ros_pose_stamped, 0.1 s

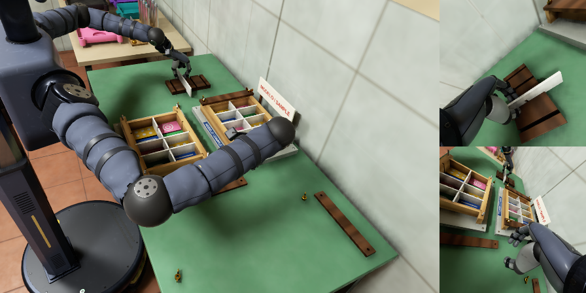R 460 -474 172, 0 0 -100, 57 82 0, 30, tips 15 24 124, 24 69 125, 6 69 125, -10 40 66, -21 39 60. L 637 203 40, 0 0 -100, -98 18 0, 19, tips 15 -30 125, 24 -64 125, 7 -64 126, -10 -40 66, -21 -39 59. Base. Camera -32 -884 801, 48 55 -68, 80 -60 9
right_pose: {position: {x: 0.4601, y: -0.4743, z: 0.1722}, orientation: {x: -0.300, y: -0.954, z: 0.000, w: 0.002}}
right_gripper: {position: 0.0300}
right_thumb: {thumb_x: 0.0145, thumb_y: 0.0239, thumb_z: 0.1238}
right_index: {index_x: 0.0237, index_y: 0.0689, index_z: 0.1252}
right_middle: {middle_x: 0.0060, middle_y: 0.0689, middle_z: 0.1252}
right_ring: {ring_x: -0.0098, ring_y: 0.0401, ring_z: 0.0662}
right_little: {little_x: -0.0210, little_y: 0.0391, little_z: 0.0599}
left_pose: {position: {x: 0.6370, y: 0.2032, z: 0.0396}, orientation: {x: 0.638, y: -0.770, z: 0.001, w: 0.001}}
left_gripper: {position: 0.0195}
left_thumb: {thumb_x: 0.0149, thumb_y: -0.0296, thumb_z: 0.1246}
left_index: {index_x: 0.0239, index_y: -0.0639, index_z: 0.1254}
left_middle: {middle_x: 0.0067, middle_y: -0.0642, middle_z: 0.1258}
left_ring: {ring_x: -0.0096, ring_y: -0.0400, ring_z: 0.0659}
left_little: {little_x: -0.0215, little_y: -0.0390, little_z: 0.0592}
base: {forward: 0.0000, left: 0.0000, turn_left: 0.000}

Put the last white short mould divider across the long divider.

right_pose: {position: {x: 0.4600, y: -0.4741, z: 0.1723}, orientation: {x: -0.300, y: -0.954, z: 0.000, w: 0.002}}
right_gripper: {position: 0.0298}
right_thumb: {thumb_x: 0.0147, thumb_y: 0.0238, thumb_z: 0.1238}
right_index: {index_x: 0.0236, index_y: 0.0690, index_z: 0.1252}
right_middle: {middle_x: 0.0060, middle_y: 0.0689, middle_z: 0.1251}
right_ring: {ring_x: -0.0099, ring_y: 0.0399, ring_z: 0.0658}
right_little: {little_x: -0.0217, little_y: 0.0389, little_z: 0.0591}
left_pose: {position: {x: 0.6368, y: 0.2033, z: 0.0398}, orientation: {x: 0.638, y: -0.770, z: 0.001, w: 0.001}}
left_gripper: {position: 0.0173}
left_thumb: {thumb_x: 0.0150, thumb_y: -0.0321, thumb_z: 0.1246}
left_index: {index_x: 0.0239, index_y: -0.0619, index_z: 0.1253}
left_middle: {middle_x: 0.0067, middle_y: -0.0618, middle_z: 0.1258}
left_ring: {ring_x: -0.0097, ring_y: -0.0399, ring_z: 0.0656}
left_little: {little_x: -0.0213, little_y: -0.0390, little_z: 0.0593}
base: {forward: 0.0002, left: 0.0000, turn_left: 0.000}
